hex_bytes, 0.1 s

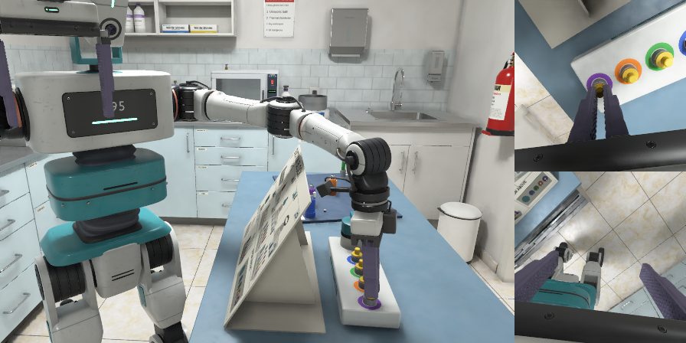R -310 90 593, 0 100 0, -79 0 -62, 128. L 223 422 608, 11 99 -5, 41 0 91, 11. Base. Camera 495, 0 30 95, 100 -1 0

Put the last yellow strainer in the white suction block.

800800800800800800000801800805800800800C4B800800800
